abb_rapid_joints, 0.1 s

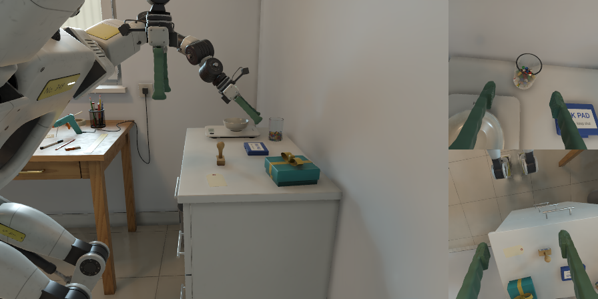R joints 170 3 -89 101 -84 43 -169, 435 11 1073, -1 0 -100, 0 100 0, 124. L joints -16 131 44 109 -35 -16 -42, 756 349 931, 71 -11 -70, -12 -99 4, 100. Torso joints 274. Camera 534 -879 1190, 8 95 -30, 100 -8 1
T_ROB_R: MoveAbsJ [169.6,2.8,-88.6,100.8,-83.6,42.7,-168.9], vmax, fine, tool0;
T_ROB_R: g_MoveTo 124.0;
T_ROB_L: MoveAbsJ [-15.9,131.4,43.7,108.6,-34.9,-16.2,-41.8], vmax, fine, tool0;
T_ROB_L: g_MoveTo 99.6;
Set_torso [274.0];

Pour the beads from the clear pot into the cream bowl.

T_ROB_R: MoveAbsJ [169.6,2.9,-88.6,100.8,-83.6,42.7,-168.9], vmax, fine, tool0;
T_ROB_L: MoveAbsJ [-20.0,128.7,42.8,107.9,-23.0,-21.2,-53.3], vmax, fine, tool0;
